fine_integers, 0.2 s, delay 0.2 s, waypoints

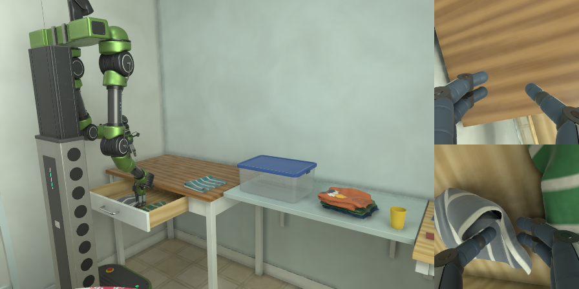R 295 -17 694, 12 38 -92, -28 -88 -40, 27, tips 0 -23 145, 12 21 147, -12 21 146. L 534 320 914, 34 8 -94, -35 -91 -20, 50, tips 0 34 146, 12 -33 147, -12 -33 147. Base. Camera -814 -1507 1400, 77 61 -20, 62 -79 -2
29543,-1699,69445,-27066,4162,-876,2686,0,-2269,14532,1152,2111,14656,-1151,2144,14644,53360,32050,91411,-29008,5852,-4790,4973,0,3393,14561,1152,-3284,14689,-1152,-3297,14685,0,0,0

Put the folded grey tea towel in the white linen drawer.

29591,-2147,69591,-29168,3323,-315,3456,0,-2669,14532,1152,2611,14656,-1152,2644,14644,53352,32086,91406,-28999,6001,-4797,4987,0,3421,14565,1151,-3259,14727,-1151,-3336,14711,69,39,2
